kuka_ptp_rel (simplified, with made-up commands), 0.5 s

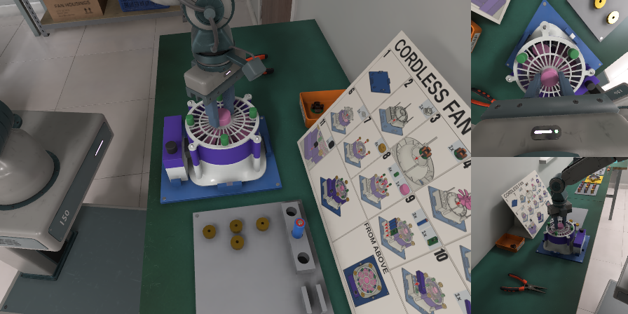R joints -15 17 -3 106 1 56 44, 512 98 122, 0 -1 -100, -53 -84 0, 35. Torso joints 365. Camera 605 -335 542, -10 61 -78, 99 10 -5

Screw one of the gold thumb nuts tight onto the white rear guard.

PTP_REL {A1 0.50, A2 -0.75, A3 0.45, A4 -0.53, A5 -0.23, A6 1.23, A7 -2.69}
GRIP(45.9)
